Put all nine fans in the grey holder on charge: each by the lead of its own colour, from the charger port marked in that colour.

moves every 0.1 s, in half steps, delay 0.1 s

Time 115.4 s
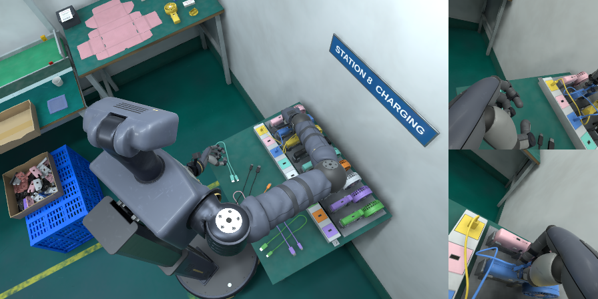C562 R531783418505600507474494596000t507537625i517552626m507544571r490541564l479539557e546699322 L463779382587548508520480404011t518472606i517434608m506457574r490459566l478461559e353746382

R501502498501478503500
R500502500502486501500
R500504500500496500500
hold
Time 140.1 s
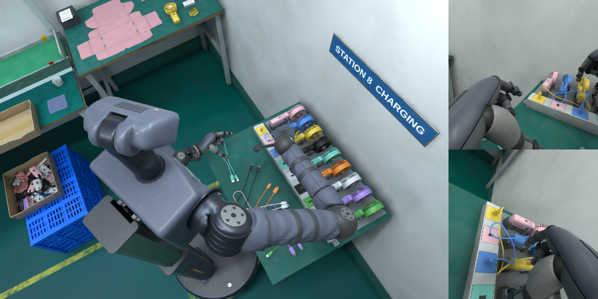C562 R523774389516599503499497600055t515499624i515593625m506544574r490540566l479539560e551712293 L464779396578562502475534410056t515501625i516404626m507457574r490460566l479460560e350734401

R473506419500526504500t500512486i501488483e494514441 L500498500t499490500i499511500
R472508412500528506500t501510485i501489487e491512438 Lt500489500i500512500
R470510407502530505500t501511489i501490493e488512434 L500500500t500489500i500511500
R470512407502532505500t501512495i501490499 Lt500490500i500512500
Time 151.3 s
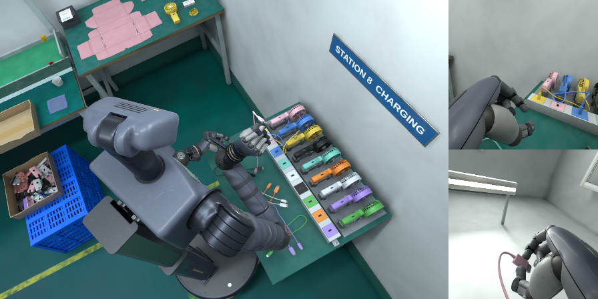C562 R505672357573455551505429430004t519533607i518559607m506545562r490543556l478542551e508753292 L464778395578562502475535410008t515470624i516437625m506456575r490460566l479461560e350734401

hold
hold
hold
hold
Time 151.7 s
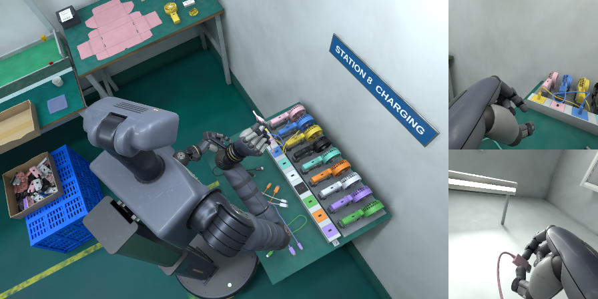C562 R505672357573455551505429430004t519533607i518559607m506545562r490543556l478542551e508753292 L464778395578562502475535410008t515470624i516437625m506456575r490460566l479461560e350734401

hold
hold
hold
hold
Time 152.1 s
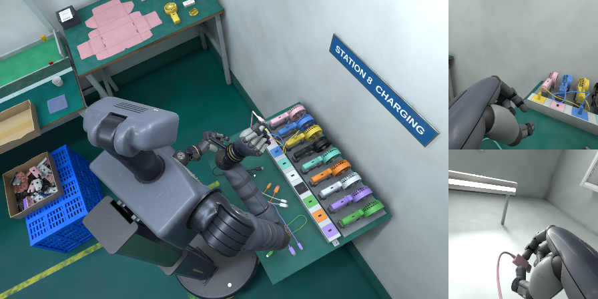C562 R505672357573455551505429430004t519533607i518559607m506545562r490543556l478542551e508753292 L464778395578562502475535410008t515470624i516437625m506456575r490460566l479461560e350734401

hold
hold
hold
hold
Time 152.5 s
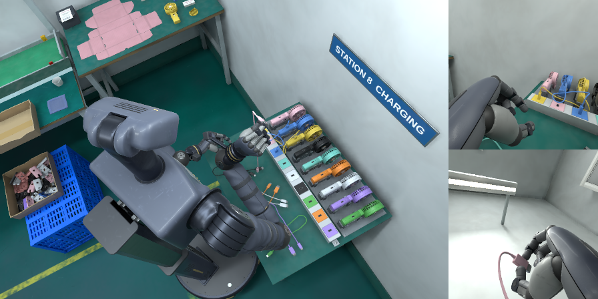C562 R505672357573455551505429430004t519533607i518559607m506545562r490543556l478542551e508753292 L464778395578562502475535410008t515470624i516437625m506456575r490460566l479461560e350734401

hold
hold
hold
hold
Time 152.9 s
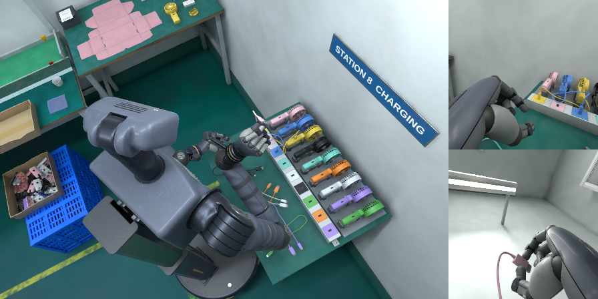C562 R505672357573455551505429430004t519533607i518559607m506545562r490543556l478542551e508753292 L464778395578562502475535410008t515470624i516437625m506456575r490460566l479461560e350734401

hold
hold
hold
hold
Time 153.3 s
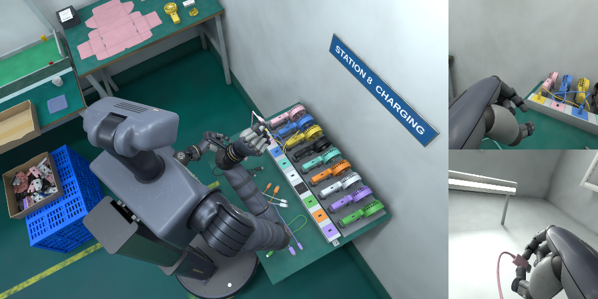C562 R505672357573455551505429430004t519533607i518559607m506545562r490543556l478542551e508753292 L464778395578562502475535410008t515470624i516437625m506456575r490460566l479461560e350734401

Rt499506498
hold
hold
hold
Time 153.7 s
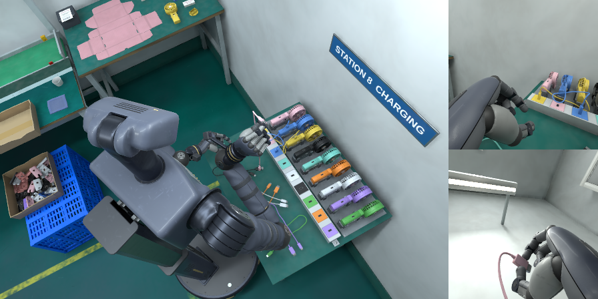C562 R505672357573455551505429430005t519533607i518559607m506545562r490543556l478542551e508753292 L464778395578562502475535410008t515470624i516437625m506456575r490460566l479461560e350734401

hold
hold
hold
hold
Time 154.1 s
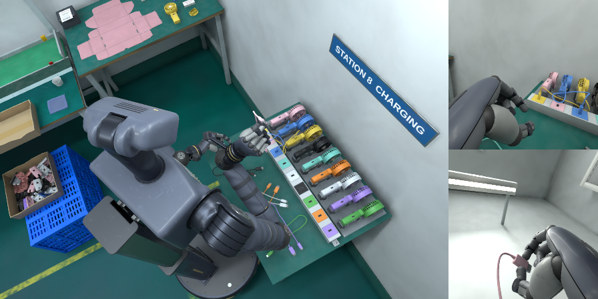C562 R505672357573455551505429430005t518533607i518559607m506545562r490543556l478542551e508753292 L464778395578562502475535410008t515470624i516437625m506456575r490460566l479461560e350734401

hold
hold
hold
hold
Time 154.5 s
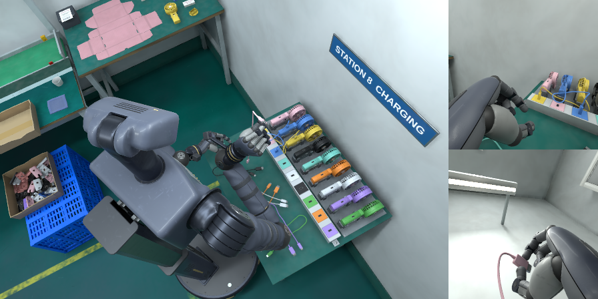C562 R505672357573455551505429430005t518533607i518559607m506545562r490543556l478542551e508753292 L464778395578562502475535410008t515470624i516437625m506456575r490460566l479461560e350734401

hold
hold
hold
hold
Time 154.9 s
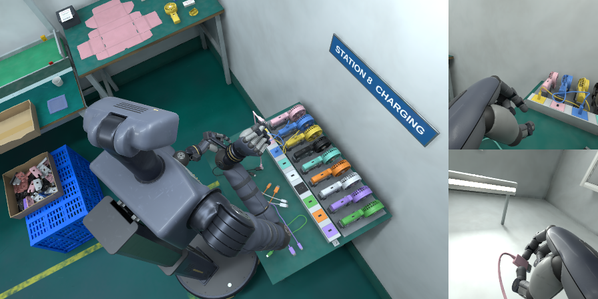C562 R505672357573455551505429430005t518533607i518559607m506545562r490543556l478542551e508753292 L464778395578562502475535410008t515470624i516437625m506456575r490460566l479461560e350734401

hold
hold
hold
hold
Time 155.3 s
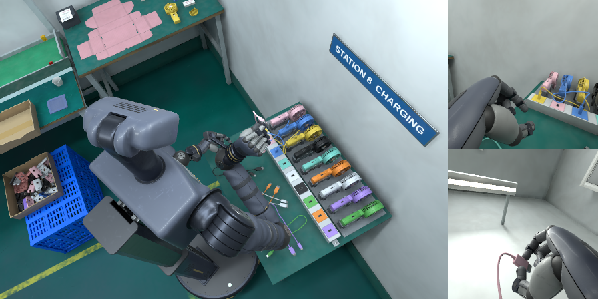C562 R505672357573455551505429430005t518533607i518559607m506545562r490543556l478542551e508753292 L464778395578562502475535410008t515470624i516437625m506456575r490460566l479461560e350734401

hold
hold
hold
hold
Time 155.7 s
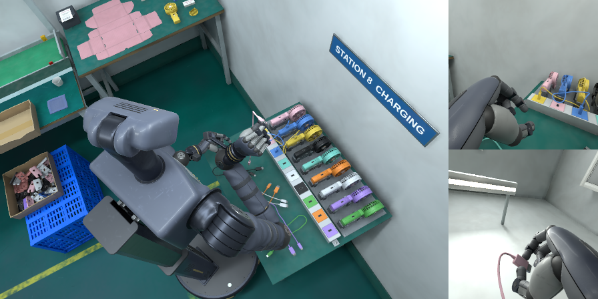C562 R505672357573455551505429430005t518533607i518559607m506545562r490543556l478542551e508753292 L464778395578562502475535410008t515470624i516437625m506456575r490460566l479461560e350734401

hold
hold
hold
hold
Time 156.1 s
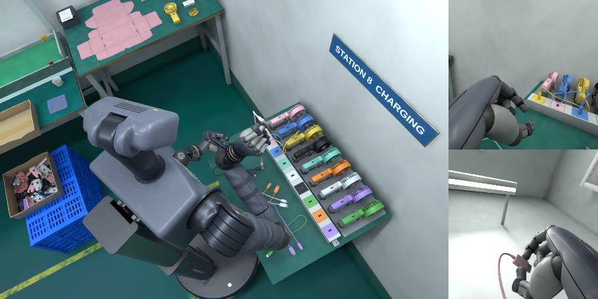C562 R505672357573455551505429430005t518533607i518559607m506545562r490543556l478542551e508753292 L464778395578562502475535410008t515470624i516437625m506456575r490460566l479461560e350734401

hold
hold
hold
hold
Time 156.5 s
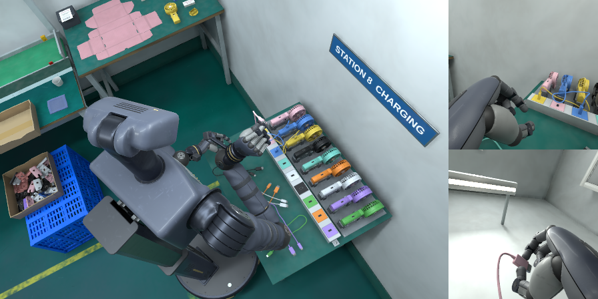C562 R505672357573455551505429430005t518533607i518559607m506545562r490543556l478542551e508753292 L464778395578562502475535410008t515470624i516437625m506456575r490460566l479461560e350734401

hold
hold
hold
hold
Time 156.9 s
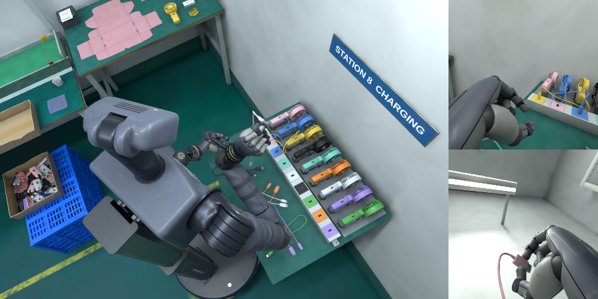C562 R505672357573455551505429430005t518533607i518559607m506545562r490543556l478542551e508753292 L464778395578562502475535410008t515470624i516437625m506456575r490460566l479461560e350734401

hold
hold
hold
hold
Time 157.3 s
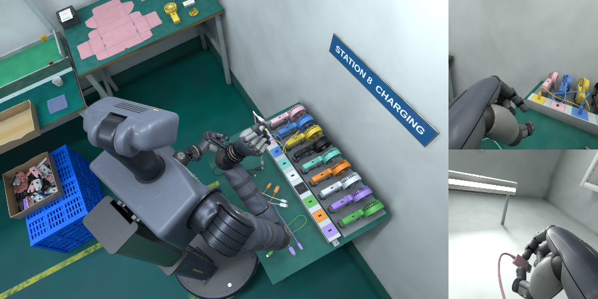C562 R505672357573455551505429430005t518533607i518559607m506545562r490543556l478542551e508753292 L464778395578562502475535410008t515470624i516437625m506456575r490460566l479461560e350734401

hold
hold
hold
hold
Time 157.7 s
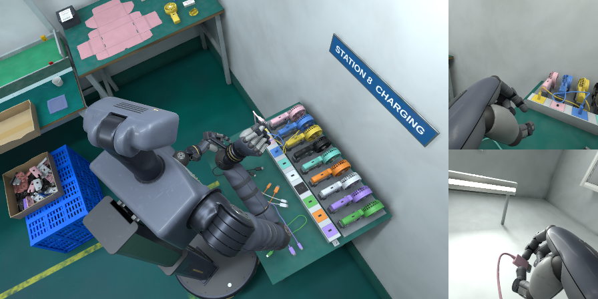C562 R505672357573455551505429430005t518533607i518559607m506545562r490543556l478542551e508753292 L464778395578562502475535410008t515470624i516437625m506456575r490460566l479461560e350734401

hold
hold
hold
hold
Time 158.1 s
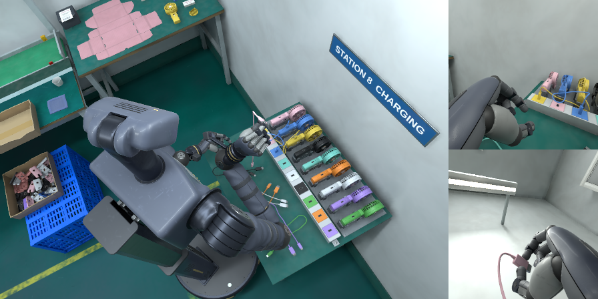C562 R505672357573455551505429430005t518533607i518559607m506545562r490543556l478542551e508753292 L464778395578562502475535410008t515470624i516437625m506456575r490460566l479461560e350734401

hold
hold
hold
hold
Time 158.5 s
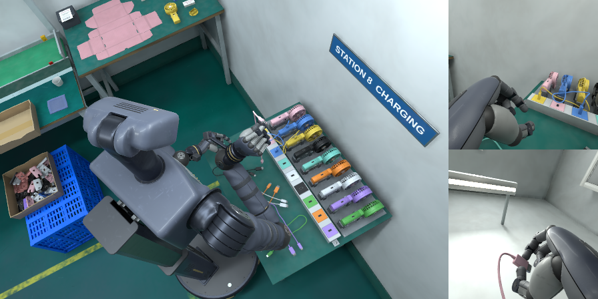C562 R505672357573455551505429430005t518533607i518559607m506545562r490543556l478542551e508753292 L464778395578562502475535410008t515470624i516437625m506456575r490460566l479461560e350734401

Rt499506497i501493497
hold
hold
hold
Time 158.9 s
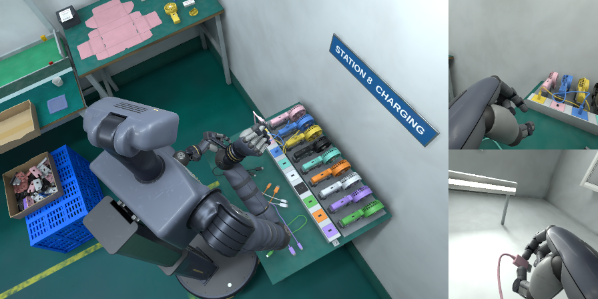C562 R505672357573455551505429430004t517533606i518559608m506545562r490543556l478542551e508753292 L464778395578562502475535410008t515470624i516437625m506456575r490460566l479461560e350734401

hold
hold
hold
hold
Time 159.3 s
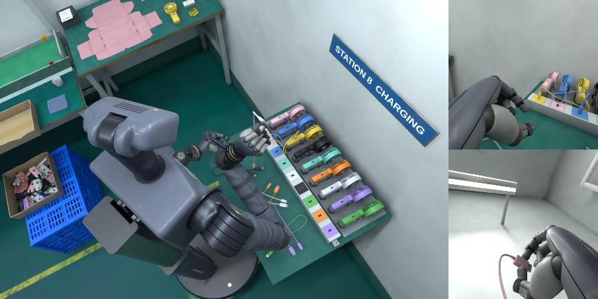C562 R505672357573455551505429430004t517533606i518559608m506545562r490543556l478542551e508753292 L464778395578562502475535410008t515470624i516437625m506456575r490460566l479461560e350734401

hold
hold
hold
hold
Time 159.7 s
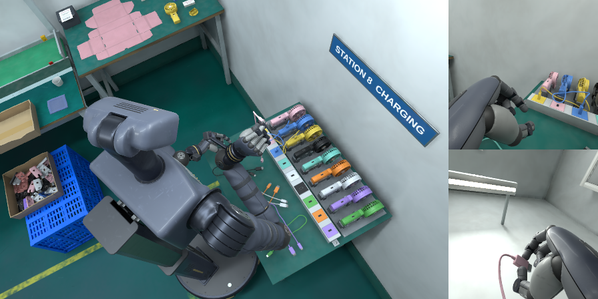C562 R505672357573455551505429430004t517533606i518559608m506545562r490543556l478542551e508753292 L464778395578562502475535410008t515470624i516437625m506456575r490460566l479461560e350734401

hold
hold
hold
hold
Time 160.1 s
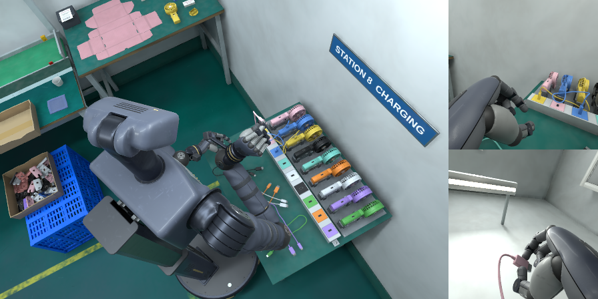C562 R505672357573455551505429430004t517533606i518559608m506545562r490543556l478542551e508753292 L464778395578562502475535410008t515470624i516437625m506456575r490460566l479461560e350734401

hold
Rt501506498
hold
hold
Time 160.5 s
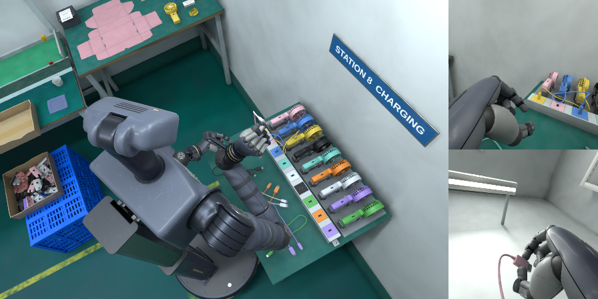C562 R505672357573455551505429430004t517533606i518559608m506545562r490543556l478542551e508753292 L464778395578562502475535410008t515470624i516437625m506456575r490460566l479461560e350734401

hold
hold
hold
hold
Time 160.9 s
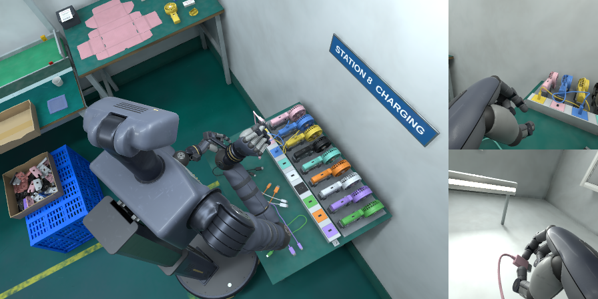C562 R505672357573455551505429430004t518533606i518559608m506545562r490543556l478542551e508753292 L464778395578562502475535410008t515470624i516437625m506456575r490460566l479461560e350734401

hold
hold
hold
hold
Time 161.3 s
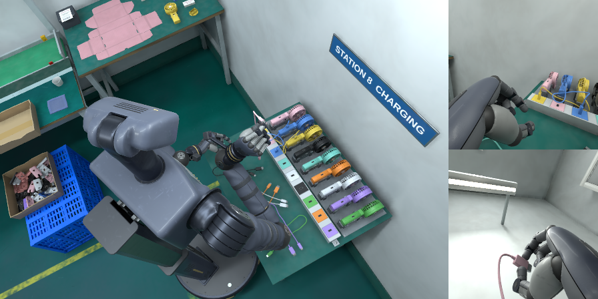C562 R505672357573455551505429430004t518533606i518559608m506545562r490543556l478542551e508753292 L464778395578562502475535410008t515470624i516437625m506456575r490460566l479461560e350734401

hold
hold
hold
hold
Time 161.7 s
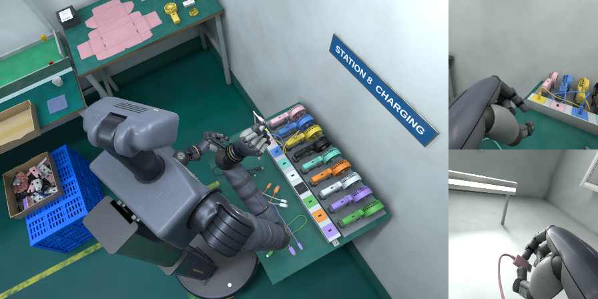C562 R505672357573455551505429430004t518533606i518559608m506545562r490543556l478542551e508753292 L464778395578562502475535410008t515470624i516437625m506456575r490460566l479461560e350734401

hold
hold
hold
hold
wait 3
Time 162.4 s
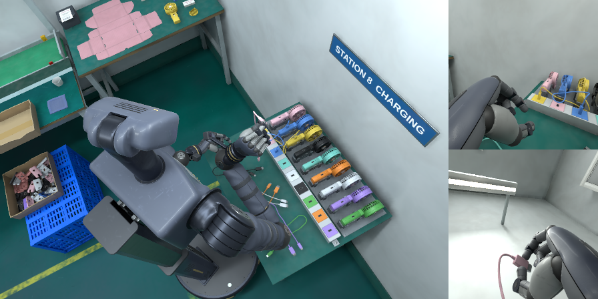C562 R505672357573455551505429430004t518533606i518559608m506545562r490543556l478542551e508753292 L464778395578562502475535410008t515470624i516437625m506456575r490460566l479461560e350734401

hold
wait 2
R491502507 L482500490
R481506514 L464500483
R473514519 L455500479
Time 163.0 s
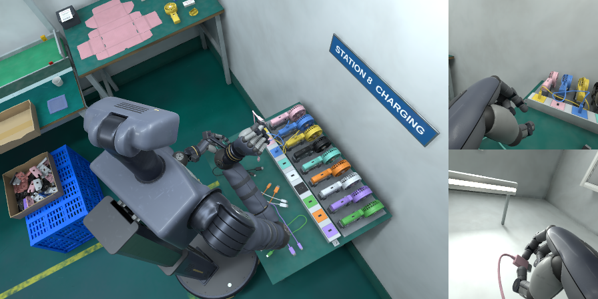C562 R504673358573455551506429430004t518533606i518559608m506545562r490543556l478542551e507754293 L462778394578562502475534410008t515470624i516437625m506456575r490460566l479461560e349734401

R468522524 L453500478
R465530527t502506498i502493496 L459500479
R464538528 L468500482
R465542527 L482500490
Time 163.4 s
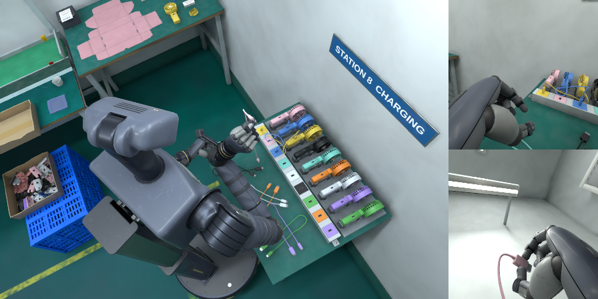C562 R496678363573455551505429430004t518533607i519559608m506545562r490543556l478542551e502755297 L452778389578562502475535410008t515470624i516437625m506456575r490460566l479461560e343730399

R465544527
R468544525
R471544523 L500500500
R475540518
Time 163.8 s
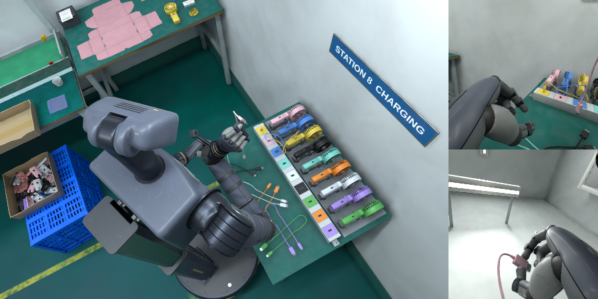C562 R489688369573455551505429430004t519533607i519559608m506545562r490543556l478542551e497756300 L451778389578562502475535410008t515470624i516437625m506456575r490460566l479461560e341728399

R480536516
R487528510
R493524506
R497528503497498503500
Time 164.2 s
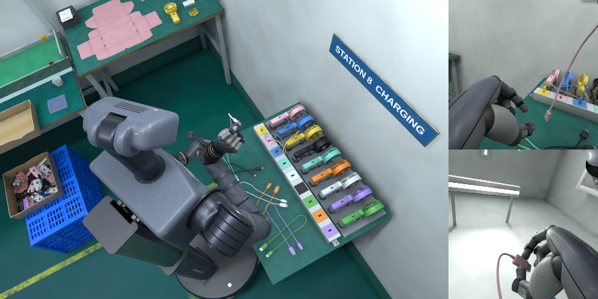C562 R485695371573455551505429430004t519533607i519559608m506545562r490543556l478542551e493757301 L451778389578562502475535410008t515470624i516437625m506456575r490460566l479461560e341728399

R499536502495494507500
R500548500492490510500
R501558498488488514500
R501564498485484520500
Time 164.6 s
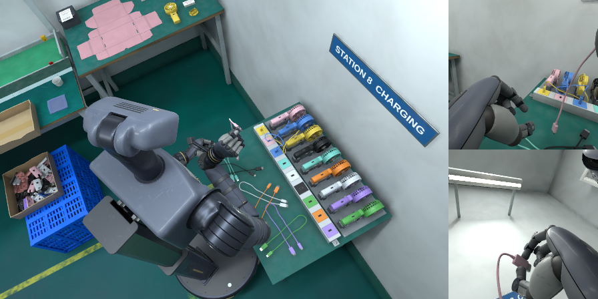C562 R485705372572461557513426434004t519533607i519559608m506545562r490543556l478542551e492757298 L451778389578562502475534410008t515470624i516437625m506456575r490460566l479461560e341728399

R499564497483480521500
R499558497482478523500
R501552498481478525500
R501546498481478525500
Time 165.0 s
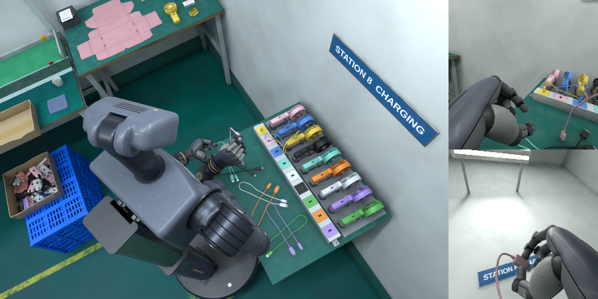C562 R484719372567481572535422447004t519533607i519559608m506545562r490543556l478542551e491759288 L451778389578562502475535410008t515470624i516437625m506456575r490460566l479461560e341728399

R500542496480478522500
R500538494482478523500
R500534494481480525500
R501532492481480525500
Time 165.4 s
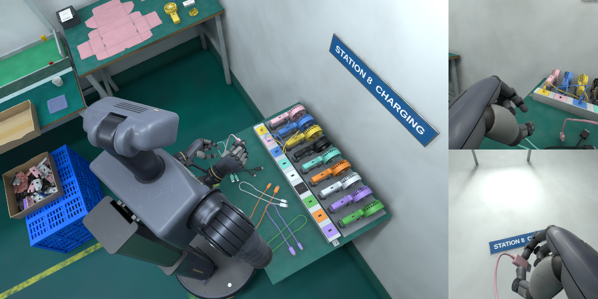C562 R484729372555504583556424466004t519533607i519559608m506545562r490543556l478542551e492758279 L451778389578562502475535410008t515470624i516437625m506456575r490460566l479461560e341728399

R500532489482478523500
R501532487482478523500
R502532486480478522500
R503532482480480522500
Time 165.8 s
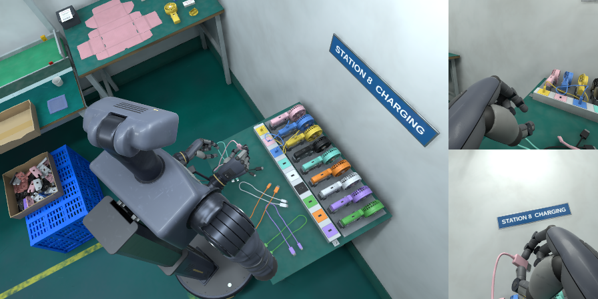C562 R483737370539525589572432487004t519533607i519559608m506545562r490543556l478542551e496757270 L451778389578562502475535410008t515470624i516437625m506456575r490460566l479461560e341728399

R503534477482480523500
R503536473482478523500
R503540467482478523500e549466451
R506542459483482521500
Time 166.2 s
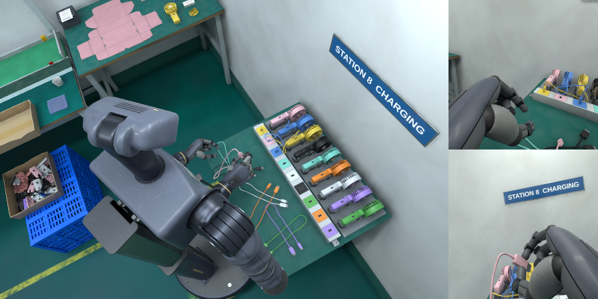C562 R483746364518543589583445509004t519533607i519559608m506545562r490543556l478542551e502752259 L451778389578562502475535410008t515470624i516437625m506456575r490460566l479461560e341728399

R507540457486486518500
R503526473492490510500
R499508491
R500500500500500500500
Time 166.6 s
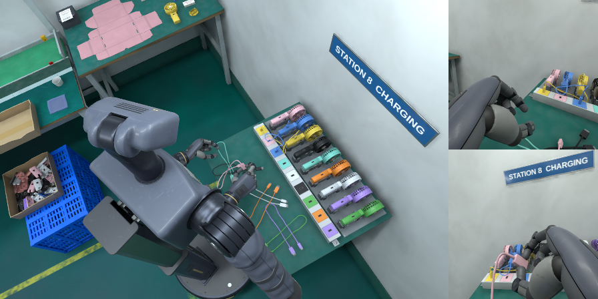C562 R484753357505551586587456522004t519533607i519559608m506545562r490543556l478542551e511744250 L451778389578562502475535410008t515470624i516437625m506456575r490460566l479461560e341728399

hold
R500500500
hold
hold
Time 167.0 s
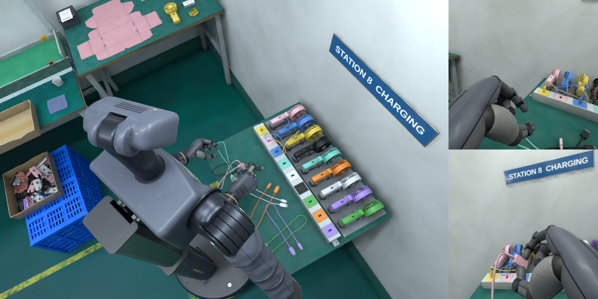C562 R484753357505551586587456521004t519533607i519559608m506545562r490543556l478542551e511744250 L451778389578562502475535410008t515470624i516437625m506456575r490460566l479461560e341728399

hold
hold
hold
hold
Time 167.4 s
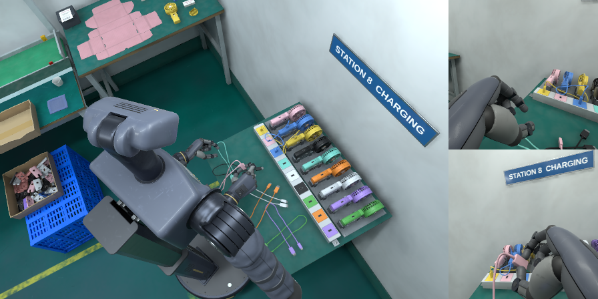C562 R484753357505551586587456521004t519533607i519559608m506545562r490543556l478542551e511744250 L451778389578562502475535410008t515470624i516437625m506456575r490460566l479461560e341728399

hold
hold
hold
R499508502 L506498496514508504500
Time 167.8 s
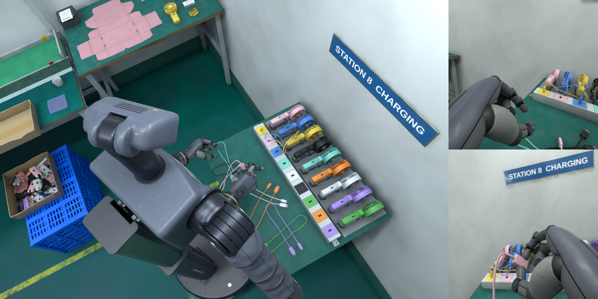C562 R484753357505551586587456521004t519533607i519559608m506545562r490543556l478542551e511744250 L451778389578562502475535410008t515470624i516437625m506456575r490460566l479461560e341728399

R501518503501500498500 L515494491526516505500
R501522503503498493500 L516492492531520504500
R501522503505498487500 L514492493533520505500e509496515
R500522504509498484500 L512492492532522507500
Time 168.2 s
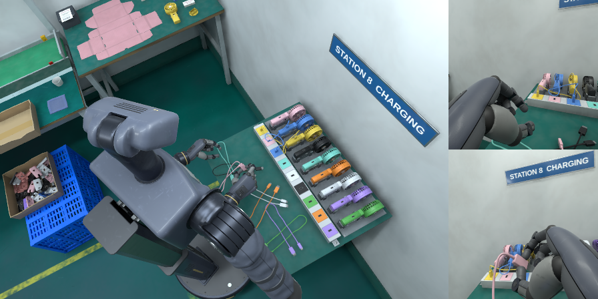C562 R484756358506549587585452521004t519533607i519559608m506545562r490543556l478542551e511744250 L453777387577564505464550421008t515470624i516437625m506456575r490460566l479461560e342729400

R500522506510496482500 L511492494530522506500
R500522504508496480500 L511492494529522508500
R502522505508496480500 L511490494529522508500
R502524505508496482500 L511490494529522508500
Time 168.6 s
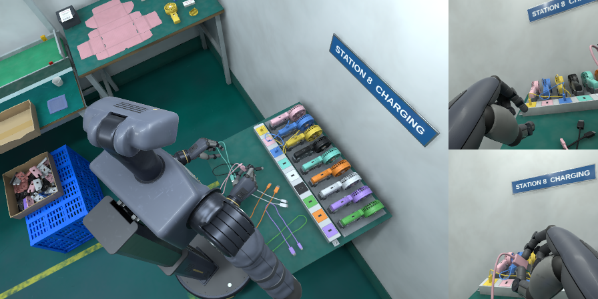C562 R484761359511542590577439519004t519533607i519559608m506545562r490543556l478542551e511745251 L456775386574567508449563442008t515470624i516437625m506456575r490460566l479461560e344727403

R501526507508496482500 L511492494529524508500
R501532509505494483500 L511490494529524508500
R502538512503494488500 L511490494527524509500
R502540512498494499500e506504516 L511492494527526509500
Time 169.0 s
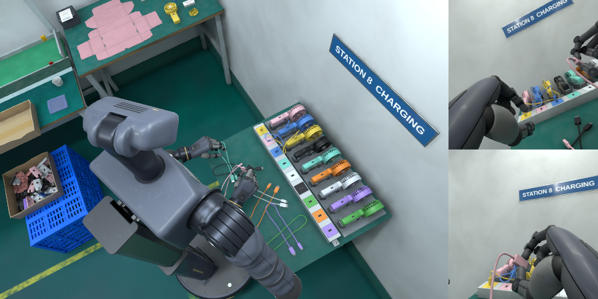C562 R484767361512536592567428519004t519533607i519559608m506545562r490543556l478542551e512746254 L458774385571570510436570467008t515470624i516437625m506456575r490460566l479461560e344724406

R501536509492494510500e509500510 L511492494524526510500
R499526508489494515500 L511490494524526510500
R500520506489496517500 L511490494524528510500
R500514504489496517500 L511490494522530509500
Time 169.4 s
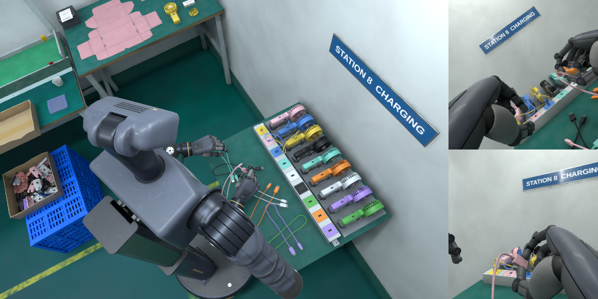C562 R484775363506541591571434525004t519533607i519559608m506545562r490543556l478542551e513746256 L461772383567573510427568494008t515470624i516437625m506456575r490460566l479461560e345721411

R498512504488496519500 L511490494520530508500
R498510504490498520500 L511490494520530508500
R498510504490498520500 L512490492518532508500
R498508504490498518500 L514490493517534505500
